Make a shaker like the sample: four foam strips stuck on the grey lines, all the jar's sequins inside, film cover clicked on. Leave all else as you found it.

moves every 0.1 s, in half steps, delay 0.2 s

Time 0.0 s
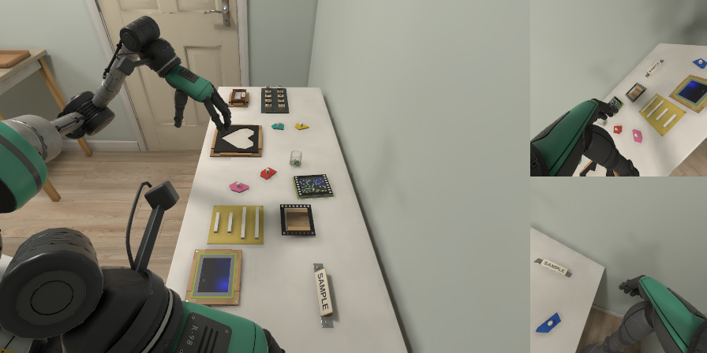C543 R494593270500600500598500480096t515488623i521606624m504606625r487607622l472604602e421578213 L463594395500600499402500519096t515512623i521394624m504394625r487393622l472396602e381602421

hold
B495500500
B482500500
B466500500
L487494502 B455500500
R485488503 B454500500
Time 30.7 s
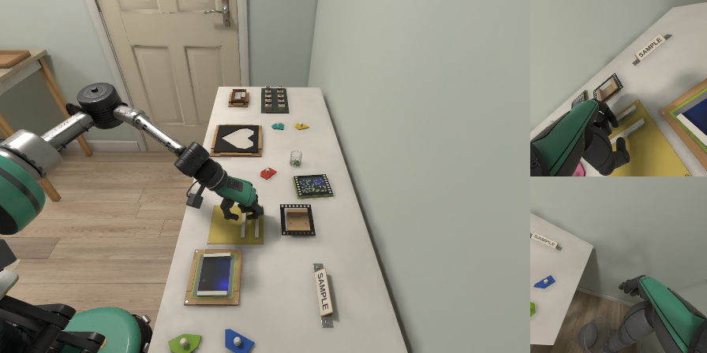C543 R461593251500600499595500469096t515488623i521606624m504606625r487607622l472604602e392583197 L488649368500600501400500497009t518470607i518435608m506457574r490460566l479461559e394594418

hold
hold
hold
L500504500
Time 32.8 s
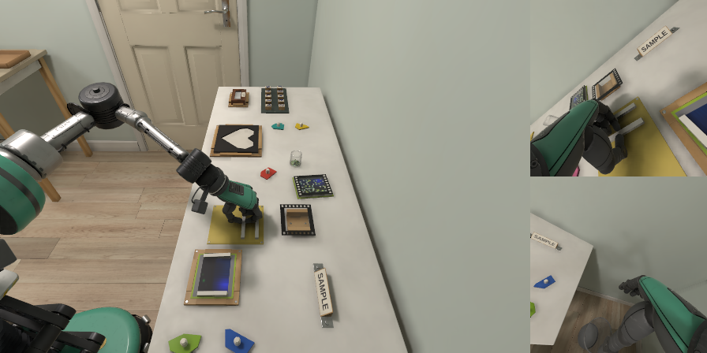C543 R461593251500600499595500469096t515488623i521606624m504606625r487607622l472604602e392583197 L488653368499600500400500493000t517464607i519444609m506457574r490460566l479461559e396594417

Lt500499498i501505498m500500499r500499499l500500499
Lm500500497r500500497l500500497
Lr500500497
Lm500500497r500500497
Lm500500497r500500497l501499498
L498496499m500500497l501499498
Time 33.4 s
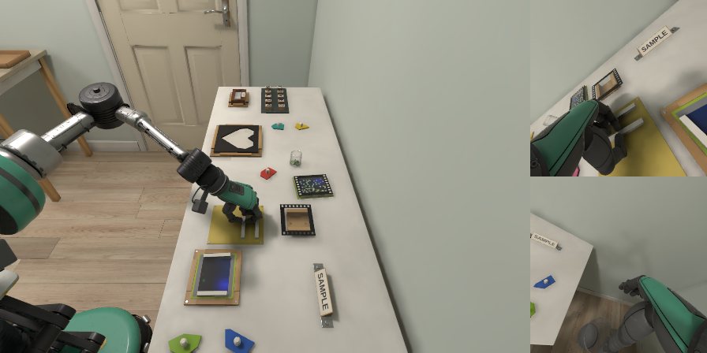C543 R461593251500600499595500469096t515488623i521606624m504606625r487607622l472604602e392583197 L488653368499600500400499493000t517464606i519444609m506457571r490460563l478461557e396594417

L497490496m500500497r500499498l500499498
L496478486m500499498
L495470472t501497499r500499499
L492472448l500500499
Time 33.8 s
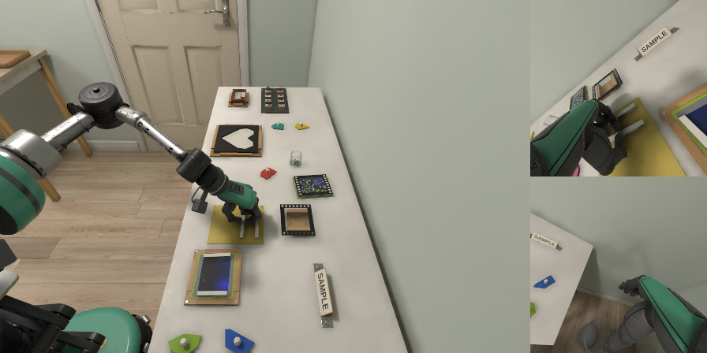C543 R461593251500600499595500469096t515488623i521606624m504606625r487607622l472604602e392583197 L488653368499600500400499493000t517464606i519445608m506457568r490460561l479460555e396593417

L491478424t501496499
L489486407
L487496399e550468455
L486502401e549474452
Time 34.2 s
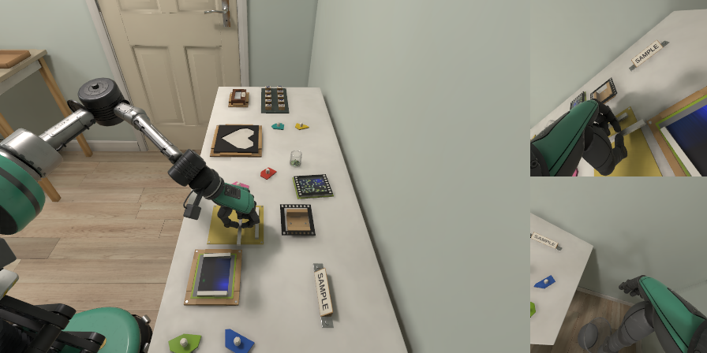C543 R461592251500600499595500469096t515488623i521606624m504606625r487607622l472604602e392582197 L487648360500600500400500493000t517464606i519445608m506456567r490459560l478460554e400589414

L488506414e542472452
L491508433e535480458
L495508456
L496508475499500497500
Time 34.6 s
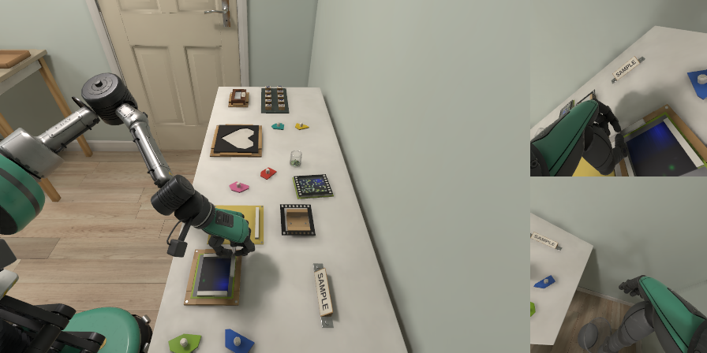C543 R461593251500600499595500469096t515488623i521606624m504606625r487607622l472604602e392583197 L484647338499600500400499493000t518464607i519445608m506456567r490459559l478460553e410582403

L498506487
hold
hold
hold
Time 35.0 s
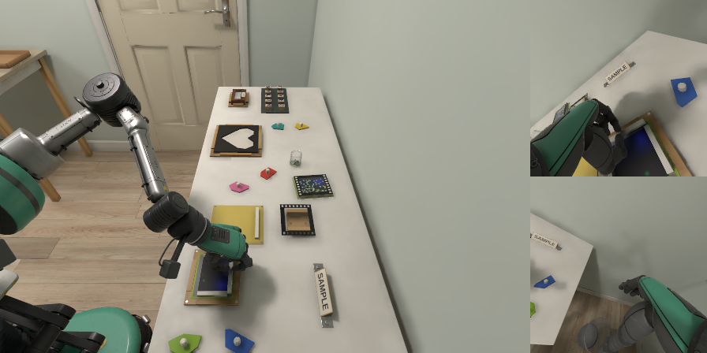C543 R461593251500600499595500470096t515488623i521606624m504606625r487607622l472604602e392582197 L484649331501600500400501493000t518464607i519445608m506456567r490459559l478460553e413580399

L500502500
L501504498499502502500
L501508498
L501512498
L500512500
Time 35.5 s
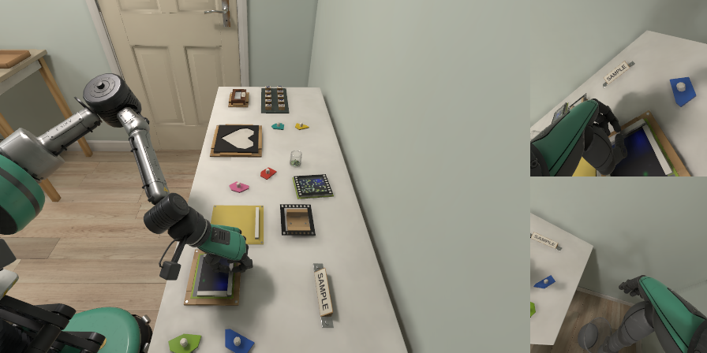C543 R461593251500600499595500469096t515488623i521606624m504606625r487607622l472604602e392582197 L484650331500600500400500493000t518464607i519445608m506456567r490459559l478460553e414580399

L500508500
hold
hold
hold
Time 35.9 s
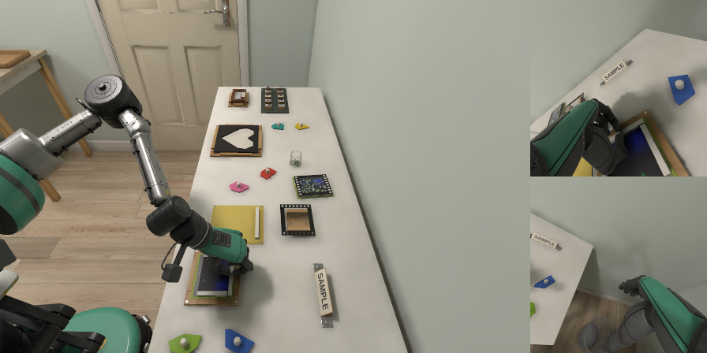C543 R461593251500600499595500469096t515488623i521606624m504606625r487607622l472604602e392582197 L484652330500600500400500494000t518464606i519445608m506456567r490459559l478460553e414581399

Lt500498499i500501500
Lt500500501i500500501
Lt500501500i500499500
Lt500502500i500498500
Lt500503500i500497499
Lt500504502i499497500
Lt500506501i499493500m500501503r500500502l500500502
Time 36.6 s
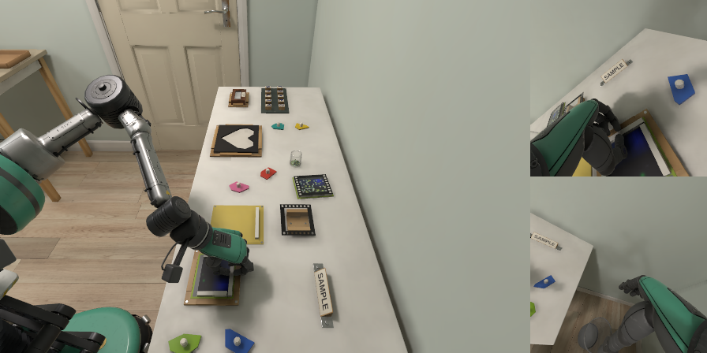C543 R461593251500600499595500469096t515488623i521606624m504606625r487607622l472604602e392582197 L484652330500600500400500494001t518465606i519444608m506456567r490459559l478460553e414581398

Lt500504500m500501505r500500503l500501504
Lt500502499m500500505r500500503
Lm500500504r499500503l501501503
L500496500m500500503l501501502
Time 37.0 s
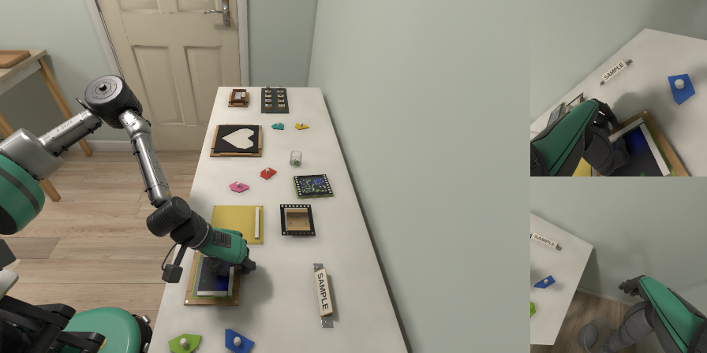C543 R461593251500600499595500469096t515488623i521606624m504606625r487607622l472604602e392582197 L484652330500600500400500494008t517470607i518437608m506457569r490459561l478460555e414581398

L500488500r500500502l500500502
L491486500l500500501
L475490500r500501501
L471498498r500501501
